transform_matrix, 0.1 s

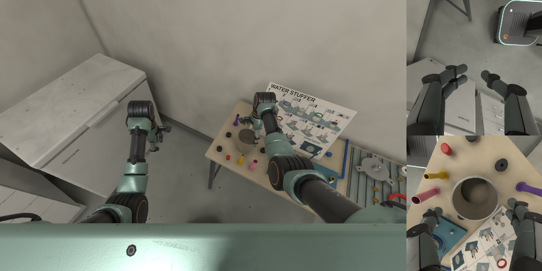R 597 -245 938, 0 -1 -100, 98 18 0, 119, tips 0 -68 146, 12 68 147, -12 67 147. L 498 212 992, 0 0 -100, -100 1 0, 24, tips 0 21 145, 12 -20 146, -12 -20 147. Base. Head 0 57. Camera 124 1 1654, 54 0 -84, 0 -100 0
right matrix: -0.176 0.984 -0.002 0.597 0.984 0.176 -0.007 -0.245 -0.006 -0.003 -1.000 0.938; gripper: 0.119; thumb: 0.000 -0.068 0.146; index: 0.012 0.068 0.147; middle: -0.012 0.067 0.147
left matrix: -0.007 -1.000 0.001 0.498 -1.000 0.007 -0.003 0.212 0.003 -0.001 -1.000 0.992; gripper: 0.024; thumb: 0.000 0.021 0.145; index: 0.012 -0.020 0.146; middle: -0.012 -0.020 0.147
base: 0.000 0.000 0.000
head: 0.001 1.001

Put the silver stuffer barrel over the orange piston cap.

right matrix: -0.177 0.984 0.000 0.598 0.984 0.177 -0.004 -0.241 -0.004 -0.001 -1.000 0.929; thumb: 0.000 -0.069 0.146
left matrix: -0.007 -1.000 0.000 0.498 -1.000 0.007 -0.002 0.211 0.002 -0.001 -1.000 0.992; thumb: 0.000 0.020 0.145
